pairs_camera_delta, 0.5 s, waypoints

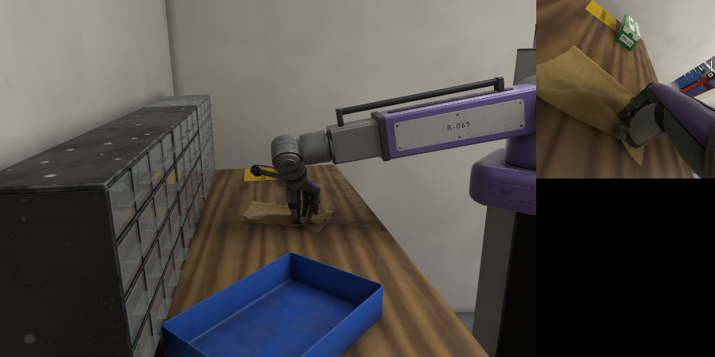R 79 102 1101, 4 96 29, 40 -28 87, 12, tips 16 34 122, 21 63 123, 4 59 122, -13 60 119, -27 70 108. Camera 423, -3 -96 -28

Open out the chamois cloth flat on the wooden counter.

position x=+1 y=-1 z=+3 rotation rx=-0.1 ry=+0.0 rz=+0.0 grip=-11 thumb thumb_x=+0 thumb_y=+6 thumb_z=+0 index index_x=+0 index_y=-4 index_z=-1 middle middle_x=+0 middle_y=-9 middle_z=+1 ring ring_x=+0 ring_y=-10 ring_z=+0 little little_x=+0 little_y=+5 little_z=+0
